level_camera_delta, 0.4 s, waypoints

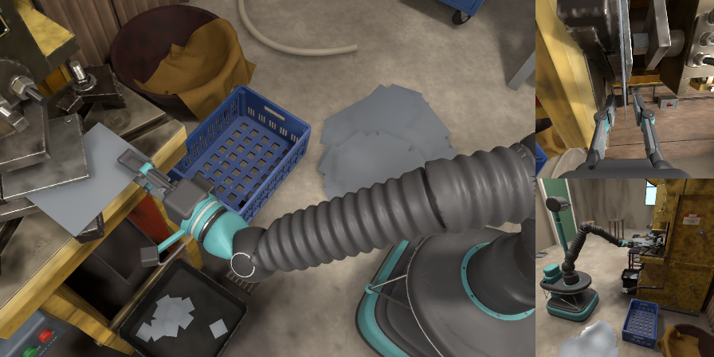R -183 587 323, -81 -3 58, 4 -100 0, 27. Camera 1332, 4 89 46, 100 -4 0

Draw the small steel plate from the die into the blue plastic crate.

R486500510500500501496
